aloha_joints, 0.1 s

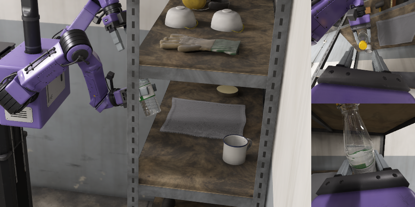R joints 135 -5 42 124 -34 148 74, 507 -46 210, 92 -14 37, -22 -96 19, 59. L joints 147 31 83 103 94 94 -165, 413 6 357, 44 -27 -86, 52 85 -1, 55. Torso joints 760. Camera 829 -1755 979, -15 89 -43, 98 18 2
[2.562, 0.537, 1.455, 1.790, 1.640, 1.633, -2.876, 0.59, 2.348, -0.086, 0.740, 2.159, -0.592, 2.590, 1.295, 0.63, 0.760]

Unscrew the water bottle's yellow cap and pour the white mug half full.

[2.549, 0.534, 1.451, 1.801, 1.633, 1.614, -2.860, 0.54, 2.349, -0.086, 0.740, 2.159, -0.592, 2.590, 1.294, 0.58, 0.760]
